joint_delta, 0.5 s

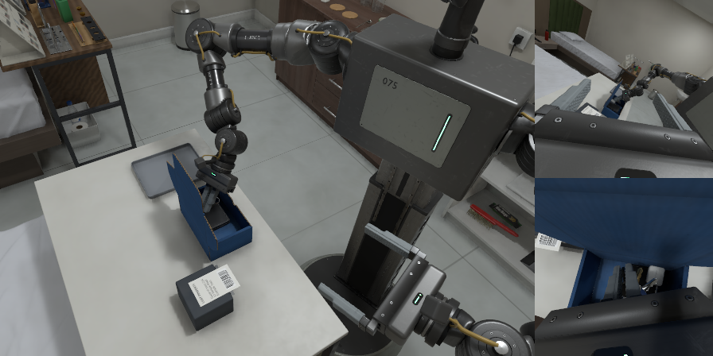R joints 55 75 -105 127 -3 -47 -90, 420 -379 119, 61 8 -79, 12 -99 0, 8. L joints 62 46 -42 106 -43 33 -92, 527 113 506, 0 -100 -7, -97 -2 26, 110. Torso joints 874. Base. Camera 861 216 1014, -53 -44 -72, -67 74 5

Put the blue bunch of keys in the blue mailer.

R506475507484477536464497 L500500500499500500500500 B500500500
